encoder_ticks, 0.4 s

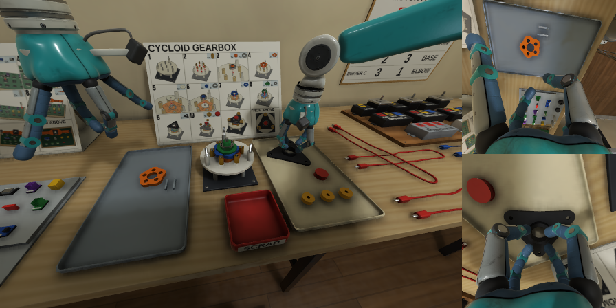R joints 68 50 -82 89 81 -70 39, 487 -249 38, 1 1 -100, 97 25 1, 33, tips 0 -25 121, 21 0 119, 0 21 120, -23 0 120. L joints 76 48 -72 107 -94 87 -54, 427 156 160, 0 0 -100, -61 -79 0, 22, tips 0 18 123, 92 0 112, 0 -18 123, -91 0 113. Torso joints 461. Base. Head -10 38. Camera 162 -15 286, 77 -14 -62, -18 -98 0
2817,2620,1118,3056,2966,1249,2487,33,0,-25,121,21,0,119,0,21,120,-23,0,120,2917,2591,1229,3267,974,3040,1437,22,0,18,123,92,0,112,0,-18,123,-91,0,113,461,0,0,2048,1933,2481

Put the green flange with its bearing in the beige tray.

2825,2628,1123,3067,2973,1239,2490,53,0,-33,123,33,0,123,0,33,123,-33,0,123,2917,2591,1229,3267,974,3040,1437,22,0,18,123,96,0,108,0,-17,123,-95,0,109,461,0,0,2048,1933,2481
